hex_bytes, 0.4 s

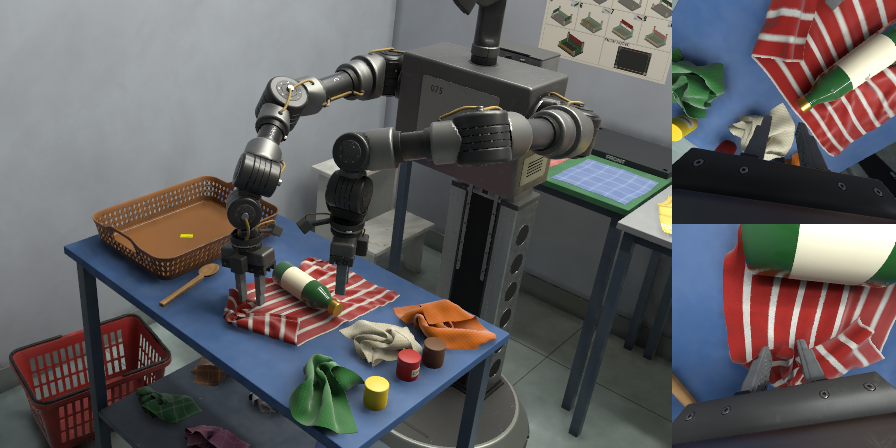R -122 924 1389, 10 99 -10, 86 -14 -48, 36. L 68 830 1318, 0 100 -1, 15 1 99, 34. Base. Camera 947, 3 47 88, 100 -7 0

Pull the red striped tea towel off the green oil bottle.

800800800800800800FFF800800800800800800B06800800800
